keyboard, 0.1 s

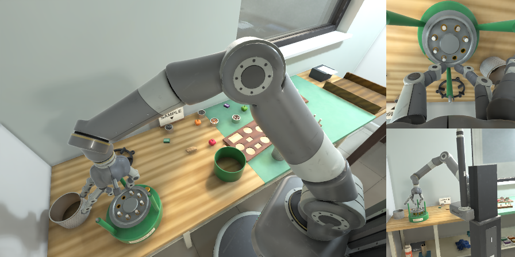R -281 599 285, -6 100 -1, -88 -6 -47, 17, tips 0 -21 176, 30 123 158, 0 19 178, -30 123 158. Camera 767, -3 72 69, 100 4 0

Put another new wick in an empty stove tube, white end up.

> d11 r17 w11 x1 index 0 1 0 ring 0 1 0
